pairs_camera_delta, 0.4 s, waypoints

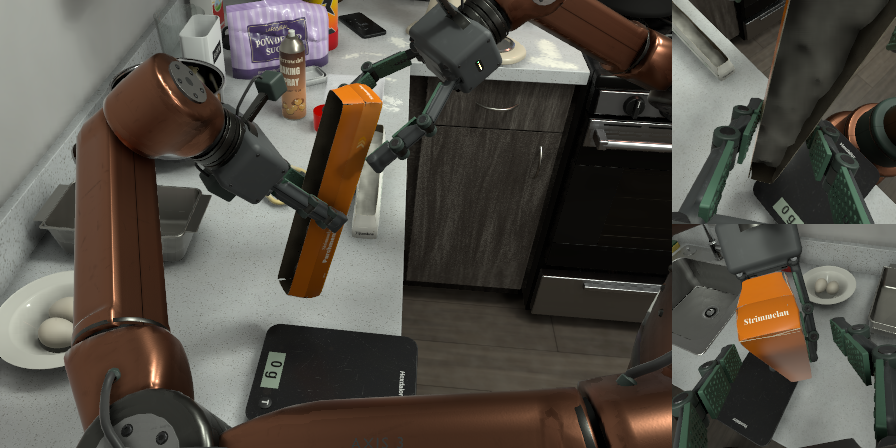R 26 -110 779, -75 66 9, -47 -63 62, 96. L -21 -25 824, 55 34 76, 48 62 -62, 47. Camera 739, 1 -77 -64

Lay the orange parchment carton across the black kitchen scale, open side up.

R: position x=+94 y=-61 z=+11 rotation rx=+0.0 ry=-0.1 rz=-0.1 grip=-1 | L: position x=+6 y=+29 z=-2 rotation rx=-11.1 ry=-10.7 rz=+0.1 grip=-3
